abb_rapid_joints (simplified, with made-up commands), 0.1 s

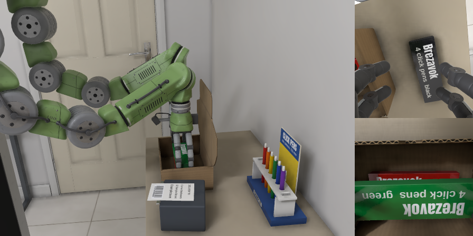R joints -24 14 36 63 118 150 52, 528 1 65, -1 -1 -100, 0 100 -1, 126, tips 18 -82 141, 18 81 141, -18 82 141, -18 -82 141. L joints -1 4 50 63 107 164 2, 539 183 98, 0 -3 -100, 27 96 -3, 61, tips 18 39 147, 18 -38 147, -18 -38 146, -18 38 147. Torso joints 688. Base. Camera 445 -903 535, 8 93 -35, 99 -9 -4
T_ROB_R: MoveAbsJ [-24.0,14.5,36.0,62.5,118.3,149.6,52.5], v10, fine, tool0;
T_ROB_R: g_MoveTo 126.1;
T_ROB_R: Set_thumb [18.4,-81.5,141.4];
T_ROB_R: Set_index [18.4,81.4,141.3];
T_ROB_R: Set_middle [-18.4,81.7,141.4];
T_ROB_R: Set_ring [-18.4,-82.0,141.3];
T_ROB_L: MoveAbsJ [-1.1,4.4,50.4,63.5,107.1,164.3,1.8], v10, fine, tool0;
T_ROB_L: g_MoveTo 61.5;
T_ROB_L: Set_thumb [18.4,39.0,146.6];
T_ROB_L: Set_index [18.4,-38.5,146.9];
T_ROB_L: Set_middle [-18.4,-38.5,146.4];
T_ROB_L: Set_ring [-18.4,38.5,146.5];
Set_torso [687.6];
Set_base [0.0,0.0,0.0];

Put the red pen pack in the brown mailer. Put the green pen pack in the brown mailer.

T_ROB_R: MoveAbsJ [-23.8,15.4,30.2,65.1,123.5,143.6,57.2], v300, fine, tool0;
T_ROB_R: Set_thumb [18.4,-74.3,144.4];
T_ROB_R: Set_index [18.4,69.1,146.4];
T_ROB_R: Set_middle [-18.4,69.5,146.5];
T_ROB_R: Set_ring [-18.4,-68.8,146.6];
T_ROB_L: MoveAbsJ [0.0,9.5,40.7,67.4,108.2,162.0,11.3], v400, fine, tool0;
T_ROB_L: g_MoveTo 62.3;
T_ROB_L: Set_thumb [18.4,39.2,146.6];
T_ROB_L: Set_index [18.4,-38.7,146.9];
T_ROB_L: Set_middle [-18.4,-38.7,146.4];
T_ROB_L: Set_ring [-18.4,38.7,146.6];
Set_base [-0.1,0.0,0.0];
